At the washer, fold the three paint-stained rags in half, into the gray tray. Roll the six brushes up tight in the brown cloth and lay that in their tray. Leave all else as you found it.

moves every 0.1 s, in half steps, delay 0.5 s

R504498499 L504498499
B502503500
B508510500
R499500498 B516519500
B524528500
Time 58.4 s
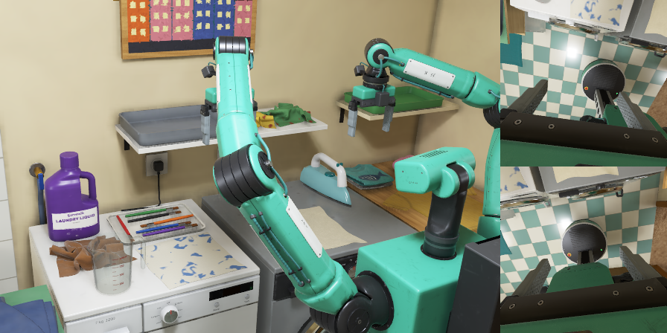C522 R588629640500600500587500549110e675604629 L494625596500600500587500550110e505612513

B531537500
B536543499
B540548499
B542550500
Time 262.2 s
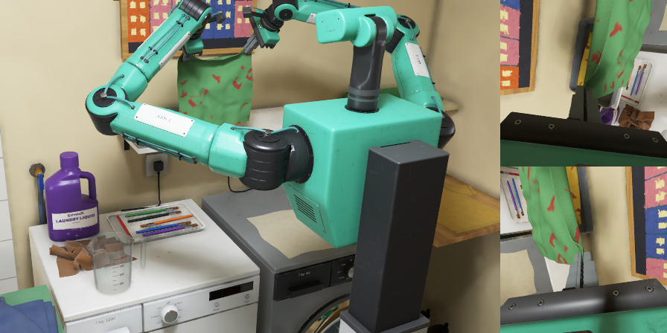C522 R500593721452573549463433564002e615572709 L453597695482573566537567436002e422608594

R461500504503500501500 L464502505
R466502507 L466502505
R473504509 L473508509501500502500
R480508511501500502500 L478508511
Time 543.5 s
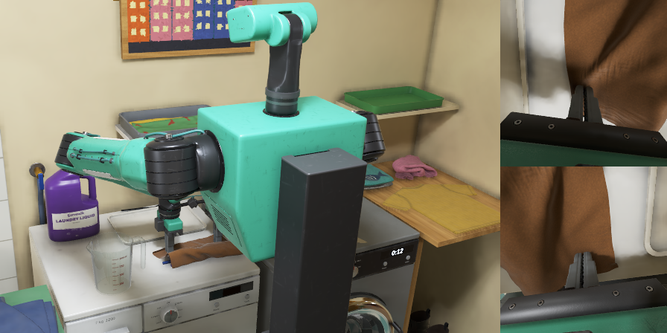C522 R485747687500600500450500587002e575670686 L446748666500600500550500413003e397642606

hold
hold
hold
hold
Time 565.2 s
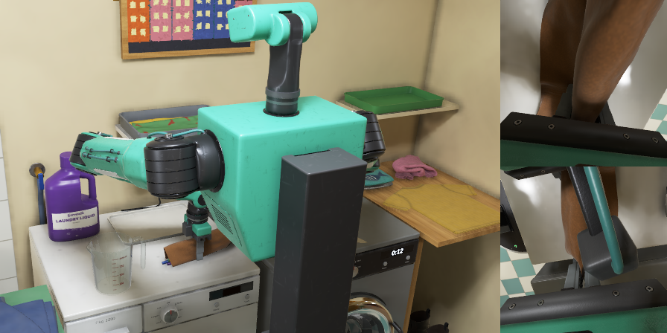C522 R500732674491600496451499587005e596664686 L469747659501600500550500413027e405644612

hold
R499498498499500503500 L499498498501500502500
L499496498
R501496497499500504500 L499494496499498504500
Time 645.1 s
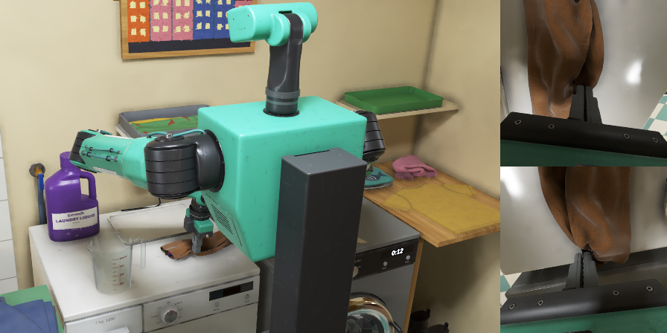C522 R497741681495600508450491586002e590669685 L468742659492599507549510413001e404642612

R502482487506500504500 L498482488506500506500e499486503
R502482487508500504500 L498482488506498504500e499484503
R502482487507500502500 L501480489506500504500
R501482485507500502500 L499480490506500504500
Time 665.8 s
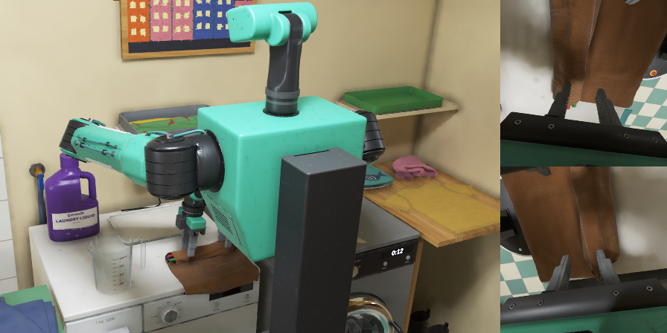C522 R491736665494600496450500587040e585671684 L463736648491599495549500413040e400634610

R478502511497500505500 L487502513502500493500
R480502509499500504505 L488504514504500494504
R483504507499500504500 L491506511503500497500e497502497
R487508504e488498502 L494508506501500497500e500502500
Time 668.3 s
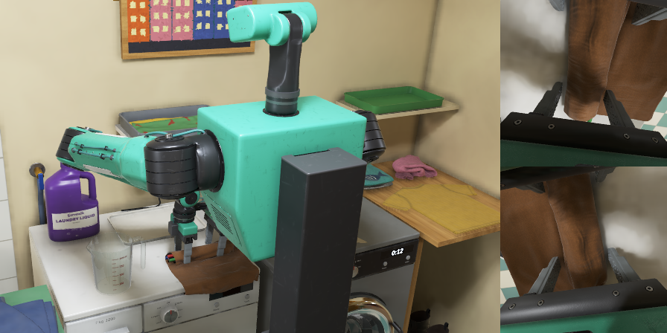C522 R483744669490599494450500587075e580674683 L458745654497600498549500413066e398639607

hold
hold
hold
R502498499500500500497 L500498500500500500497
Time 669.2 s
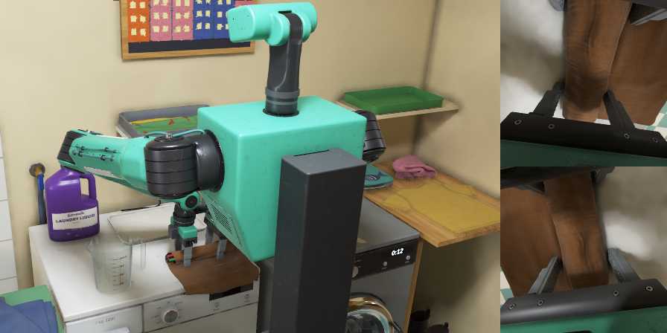C522 R483747669490599494450500587075e579675682 L458747654497600498549500413066e399641607

R499498498 L499498498500500500497
R499498498500500500497
hold
R501498497500500500497
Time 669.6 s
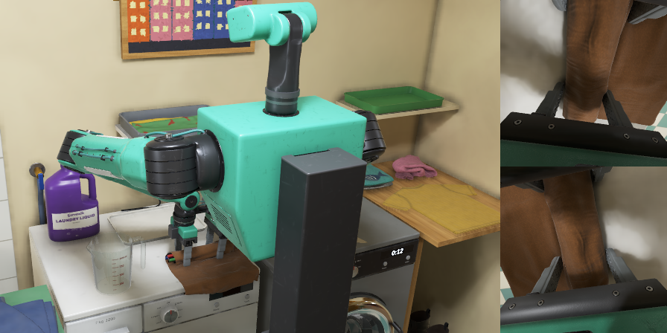C522 R483747669490599493450500587069e579675682 L458747654497600498549500413059e399641607

hold
hold
R499498498502500499497 L502498499500500500497
R500498500 L500498500500500500496
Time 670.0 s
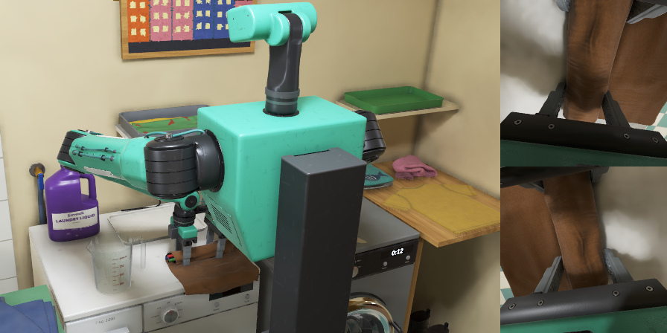C522 R483747669490599493450501587063e579675682 L458747654497600498549500413056e399641607

R498498501500500500497 L500498500500500500497
R499500503 L498500501
R498498501500500500497 L498500501502500499497
R498498501 L498498501
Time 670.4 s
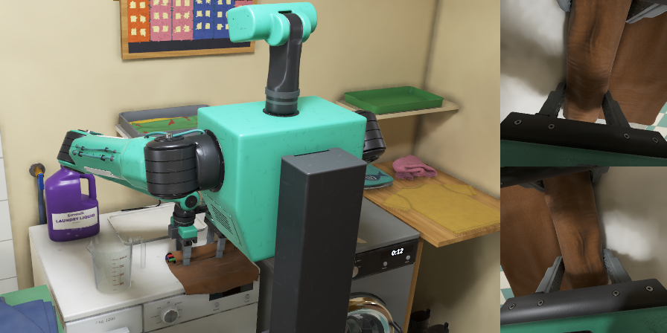C522 R483747669490599493450501587057e579675682 L458747654497600498549500413055e399641607

R498498501500500500497 L498498501500500500497
R499498503 L499498503
R499498503501500502497 L501498502500500500497
L501498502
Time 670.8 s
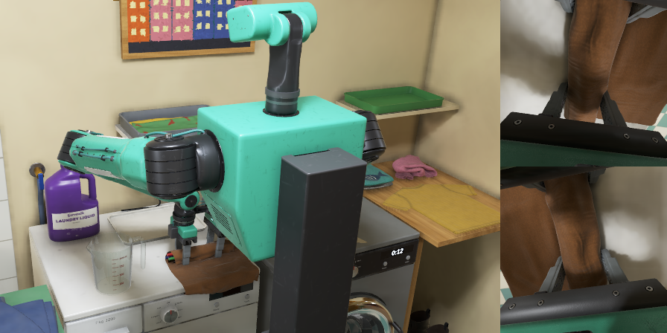C522 R483747669490599494450501587051e579675682 L458747654497600498549500413047e399641607

R500498500500500500497 L498498501501500502497
R499498503 L498498501
R499498503500500500497 L498500501500500500497
R498498501
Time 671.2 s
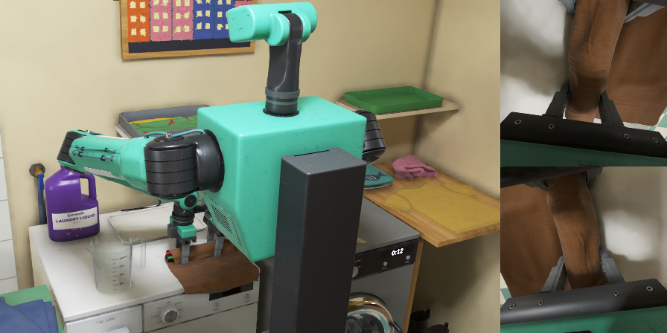C522 R482747670490599493450501587045e579675682 L457747655497600498549500413042e399641607

R499498498500500500497
hold
R500500500502500499497 L499498498500500500497
R500500500 L500498500500500500496
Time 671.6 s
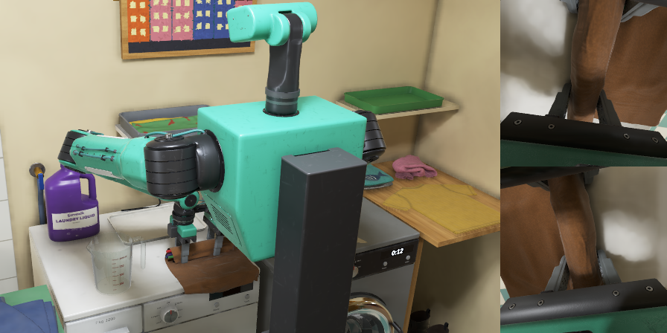C522 R482747671489599493450501587040e579675682 L457747656497600498549500413038e399641607

R501498497500500500497
R501498497 L501500497500500500497
hold
L501498497
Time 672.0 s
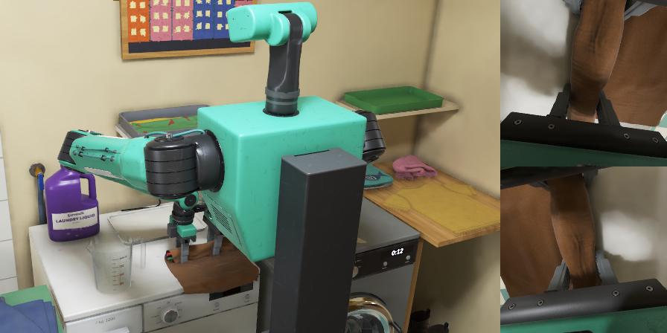C522 R482747671489599493450501587034e578675682 L457747656497600498549500413034e399641607

hold
hold
R501498497500500500503
R501498497500500500497 L501498497500500500497
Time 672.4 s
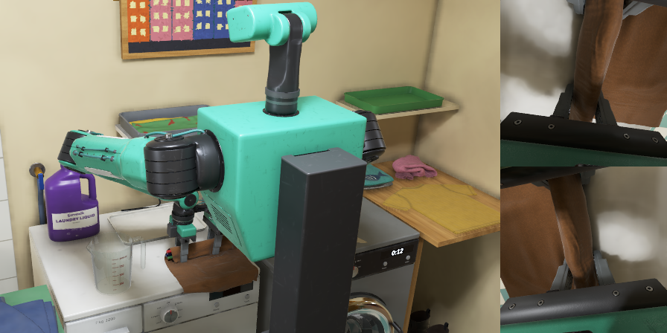C522 R482747671490599494450500587031e578675682 L457747656497600498550500413031e399641607

R499498498500500500497 L501498497500500500496
hold
R499498498500500500497
hold
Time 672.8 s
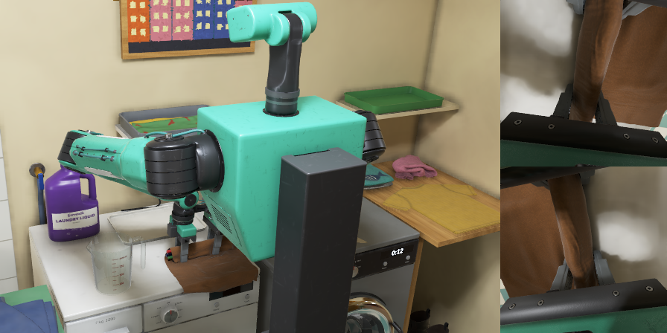C522 R482747671490599494450500587031e578675682 L457747656497600498550500413031e399641607

R501496497505500503497 L502498499505500503500
R499496498510500505500 L502496499509500503500
R499496498513500508500 L502496499513502506500
R499494498518500511500 L500494500518502509500
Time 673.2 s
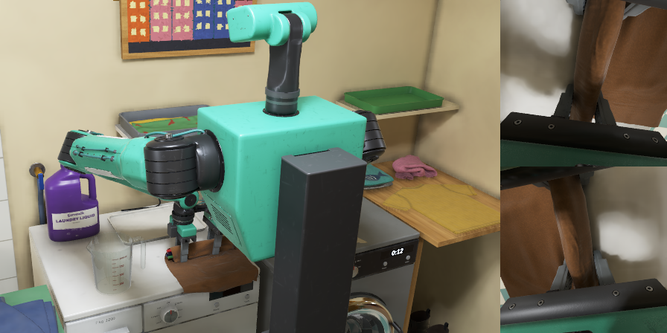C522 R482747671490599493450501587031e578675682 L457747656497600498550500413029e399641607

R499494498521500512500 L502494499521500512500
R499494498521500512500 L501494497521500512500
R499494498521500512500 L501494497521500512500
R499492498521500512500 L501492497520500510500
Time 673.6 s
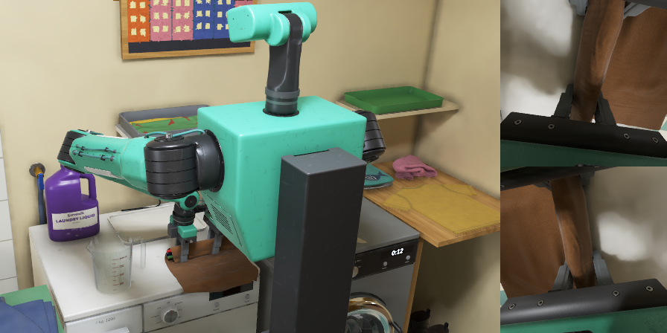C522 R482746671487599498450495587028e579675682 L457747656495600502550504414029e399641607

R499494498520500510500 L502494499520500510500
R499494498521500512500 L502494499521500512500e506504504
R501494497521500512500 L501494497521500512500
R501492497521500512500 L501492497521502512500
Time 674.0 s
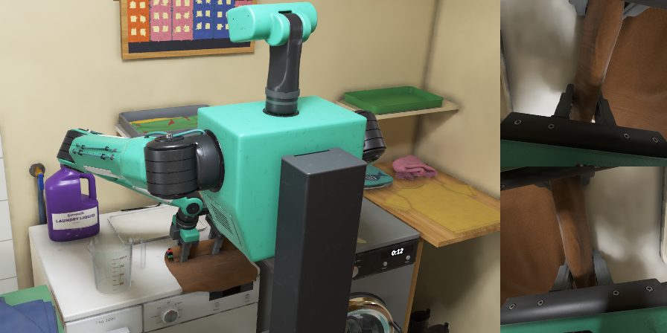C522 R482746671479597512451479585028e583676681 L457746656486598517549521415029e399640607

R501494497521502512500 L501494497521502512500
R499494498521502512500 L501494497520500510500
R499494498521500512500 L501494496520500510500
R501494497521500512500 L503494497521500512500e507528496
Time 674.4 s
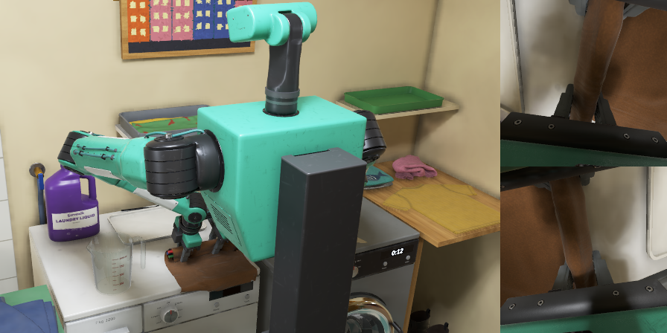C522 R482745671471592526454462580028e586678680 L457745656478592531546538420029e399642607

R501496497521500512500 L503494497521500512500e504542486
R501494497521500512500 L503494495521500512500
R501494496521500512500 L501494496521500512500
R501496497520500510500e503512491 L501496497521502512500e507534489
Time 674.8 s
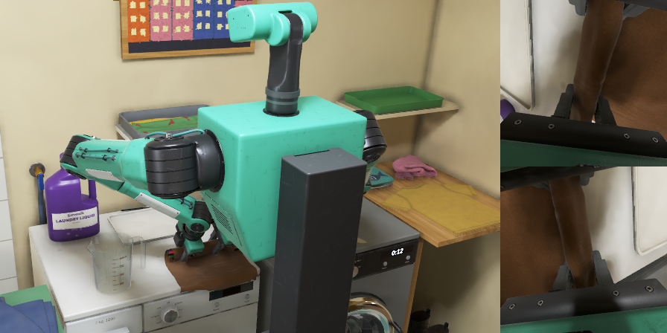C522 R482743671463584540458447574028e588680677 L457744656471585544542553427029e400645607

R501496497520500510500 L503496497520502510500e503546478
R501494496521500512500 L501494496520500510500
R501494496518500511500 L501496496518500509500
R501496497513502508500 L501496497515500508500
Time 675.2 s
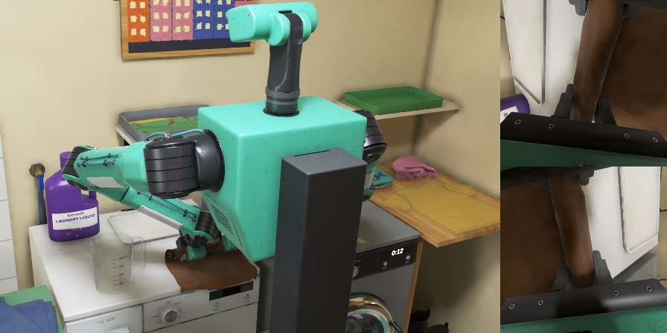C522 R482742671456573552463433564028e591684674 L457743656463574556537567436029e402652606

R501498497508502504500 L501498497
R499498498503500501500
L499498498501500502500
hold
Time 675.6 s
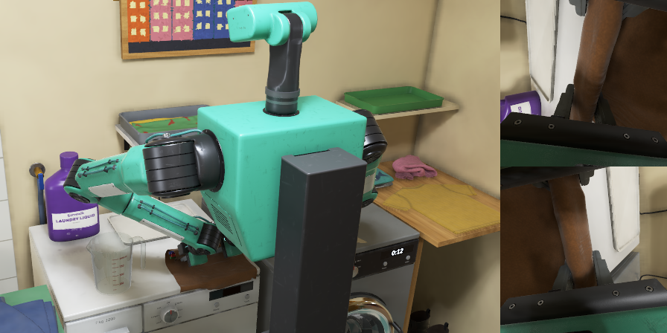C522 R482742670450561561469421554028e592686671 L457742655458562566531578446029e403659603

L501498497
R501498497500500500505
hold
R501496497500500500508
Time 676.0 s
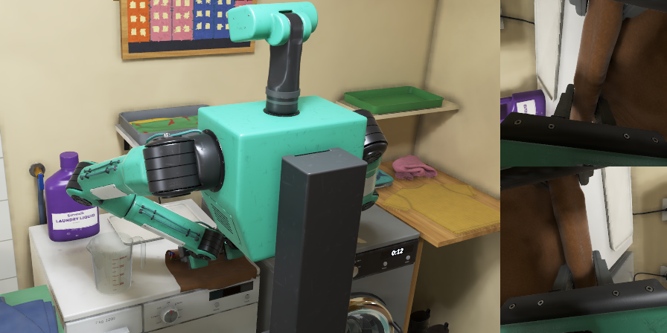C522 R482742670449557564471418550028e593688670 L457742655456558569529582450029e404661603

R501494497
R503496495500500500506
R503494495497500497500
R504496492490500495506
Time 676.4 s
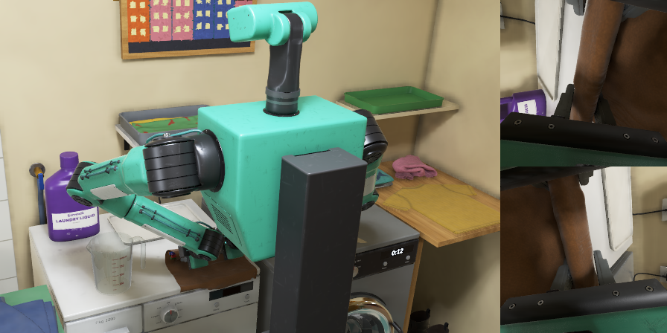C522 R482742670449557564471418550033e593688670 L458742655456557569529582450029e405661603

R504494492482500491500
R505496490477500486500
R503496491474500483500
R502498493472500484503e485476526
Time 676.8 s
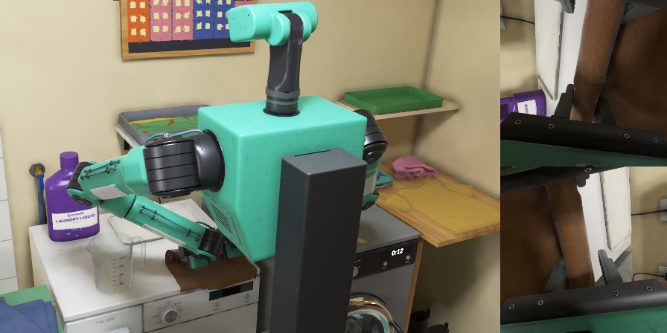C522 R482740670449557564471418550045e593688670 L458742655456557569528582450029e405661603

R500498494472500484500
R501498496472500484500
R501500496472500484500
R501500496472500484503
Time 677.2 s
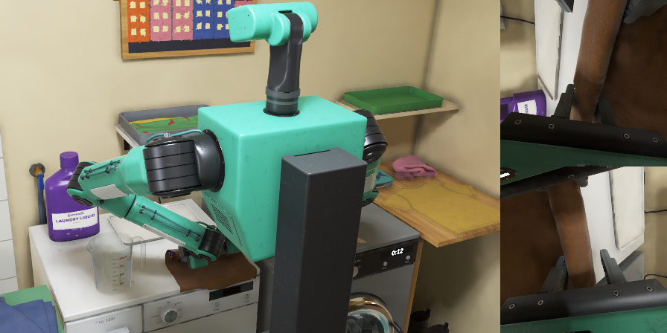C522 R483740668454569555465429561051e593685672 L458742655456557569528582450029e405661603

R501498497472500484500
R501498497472500484500
R501500496472498484500
R503500495472498484500
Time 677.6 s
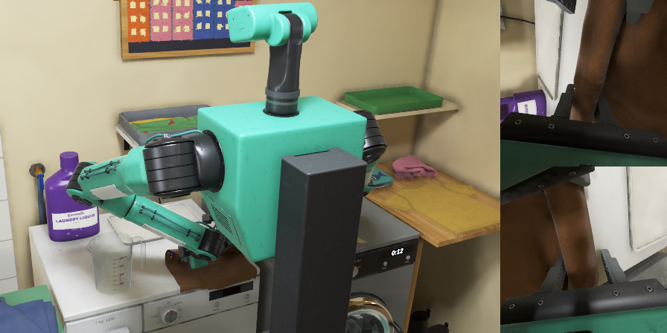C522 R483740668464584539458447574054e590681677 L457742655456557569528582450029e405661603

R503502497474500483500
R501502496474500483500
R501502496472500484500
R501502496472500484497
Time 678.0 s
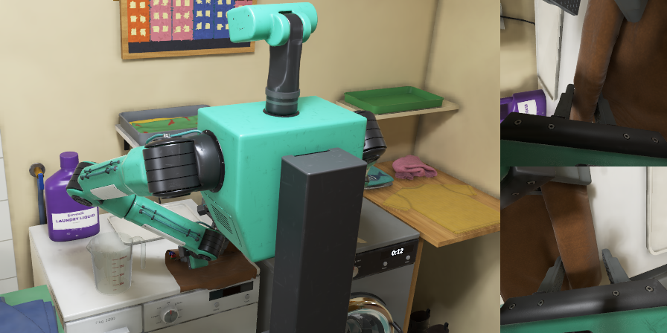C522 R484740668474594520453469583057e587677680 L458742655456557569528582450029e405661603

R501500497472500484509
R501500496472500484500
R503500495472500486497
R503502495474500485500
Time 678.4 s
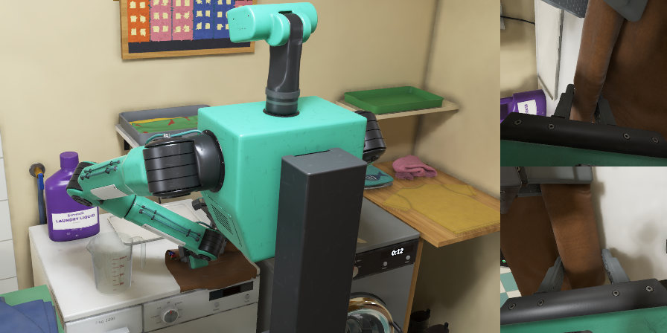C522 R484741667486599501450492586057e583675682 L458742655456557569528582450029e405661603

R503502495474500483500e466498500
R503502495472500484497
R502500493477500486500
R502502493482500491500
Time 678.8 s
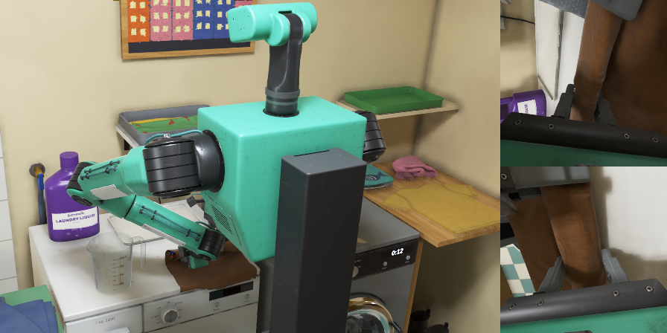C522 R484742667498598479451517585056e578675682 L457742655456557569528582450029e405661603

R501500496490500495500
hold
R501498497
hold
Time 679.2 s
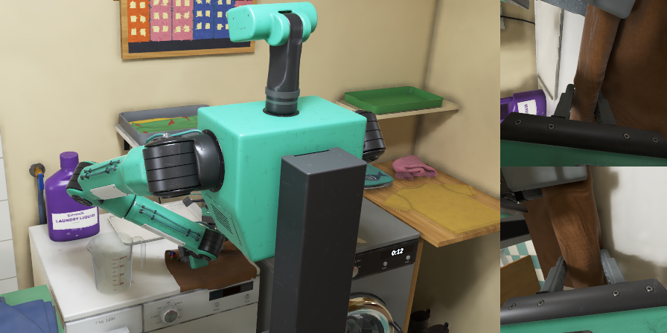C522 R485742666509591460454539580052e572675682 L457742655456557569528582450029e405661603

hold
hold
R501500497
R501502497
hold
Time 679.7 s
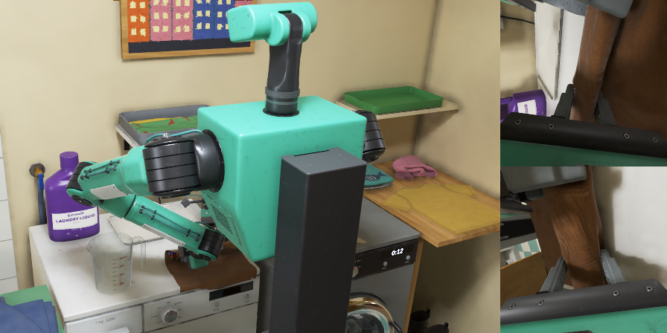C522 R485742665512588455455545577052e569676682 L457742655456557569528582450029e405661603

hold
R501500497500500500503
hold
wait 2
L501496497
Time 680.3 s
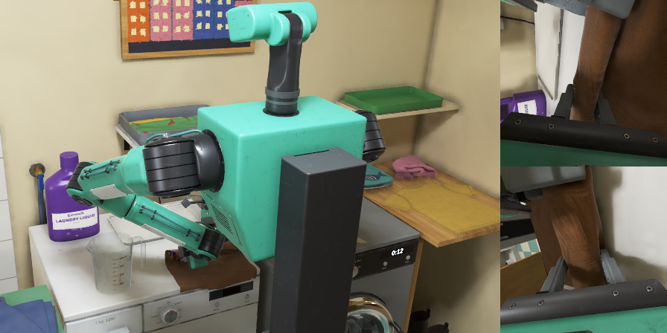C522 R485743665512588455455545577051e569676682 L458742655456557569528582450029e405661603

R501498497 L499492498
R503498495 L499490498
R503498495502500499497 L499492498
R503498495 L501494497
R501498497500500500500
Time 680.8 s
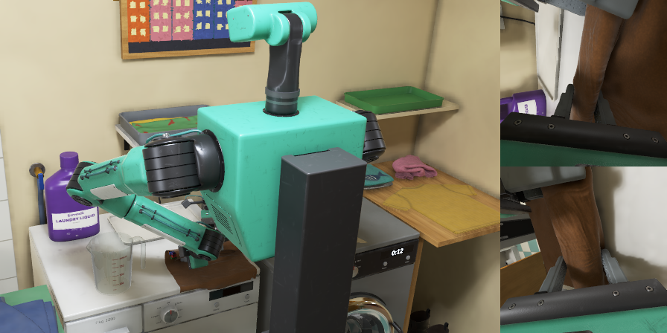C522 R485743665512588455455545577054e569676681 L458742655456557569528582450029e405661603

hold
hold
R501498497500500500497
hold
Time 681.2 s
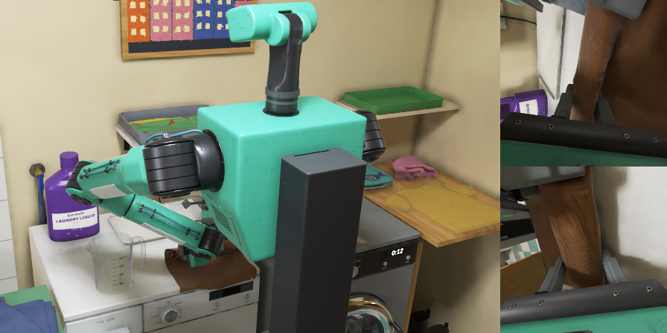C522 R485743665512589455456545577054e570676681 L457741655456557569528582450029e404661603

R501498497500500500497
hold
R499498498500500500490
R499498498500500500497
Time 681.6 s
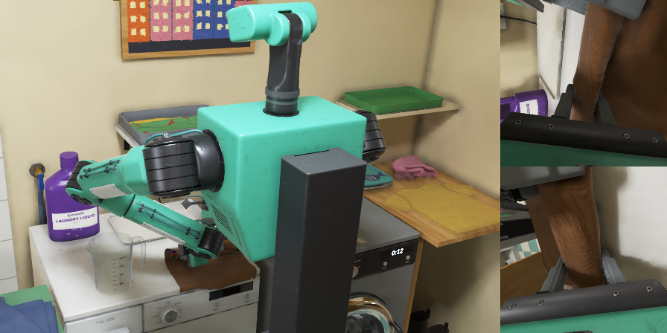C522 R485743665512588455456545577049e570676681 L457741655456557569528582450029e404661603

hold
R501498496
hold
L503498497500500500508
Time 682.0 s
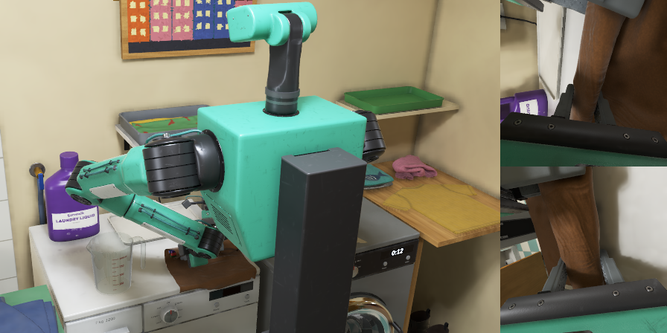C522 R485743665512588455455545577043e570676681 L457741655456557569528582450030e404661603

R499498498500500500497 L501498497500500500508
hold
hold
L501498497
